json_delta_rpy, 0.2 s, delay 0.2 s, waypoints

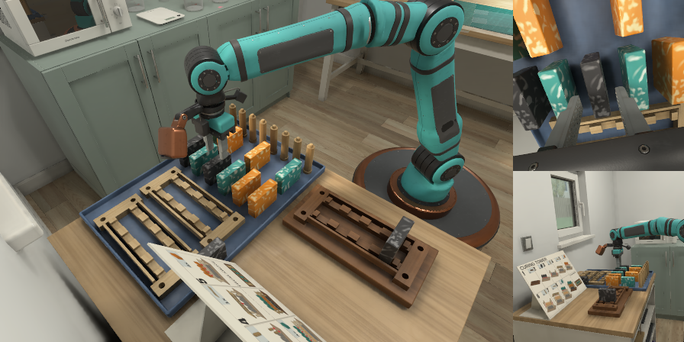R 791 -391 906, 0 0 -100, -7 100 0, 42. Camera 1153 127 1436, -50 -51 -70, -71 71 -1

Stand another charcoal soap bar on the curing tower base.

{"arm": {"position": {"x": 0.2, "y": -1.5, "z": -0.9}, "rotation": {"roll": -0.3, "pitch": -0.2, "yaw": 0.0}}}
